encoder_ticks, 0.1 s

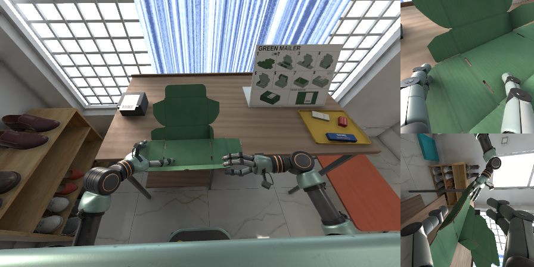R joints -14 31 118 105 -75 -75, 356 -111 842, 7 98 -20, 3 20 98, 72, tips 0 -45 145, 12 44 147, -12 44 147. L joints -20 15 135 34 -60 65, 454 168 799, 71 -42 -56, -54 -84 -6, 126, tips 0 75 145, 12 -74 147, -12 -74 146. Torso joints 586. Base. Head -2 52. Camera 124 -4 1341, 62 -2 -79, -3 -100 0
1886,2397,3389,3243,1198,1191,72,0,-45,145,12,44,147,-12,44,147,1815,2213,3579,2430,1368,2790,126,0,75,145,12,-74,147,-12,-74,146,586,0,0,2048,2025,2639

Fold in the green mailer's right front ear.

1891,2386,3391,3230,1190,1201,72,0,-45,145,12,44,147,-12,44,147,1815,2206,3568,2425,1362,2786,118,0,70,147,12,-74,147,-12,-63,150,585,0,0,2048,2025,2641
